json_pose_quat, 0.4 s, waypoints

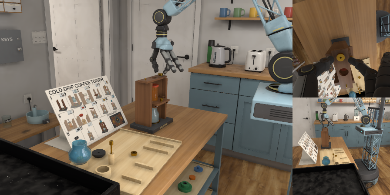R 683 -57 1108, -1 2 -100, -94 35 1, 42, tips 0 -34 176, 30 123 159, 0 32 178, -30 125 157. Camera 105 1268 1358, 43 -86 -28, -89 -45 1
{"arm": {"position": [0.683, -0.057, 1.108], "rotation": [0.001, -0.571, 0.821, 0.009], "gripper": 0.042, "thumb": [0.000, -0.034, 0.176], "index": [0.030, 0.123, 0.159], "middle": [0.000, 0.032, 0.178], "ring": [-0.030, 0.125, 0.157]}}

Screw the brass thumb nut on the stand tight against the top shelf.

{"arm": {"position": [0.683, -0.058, 1.103], "rotation": [0.002, -0.632, 0.775, 0.008], "index": [0.030, 0.126, 0.156]}}
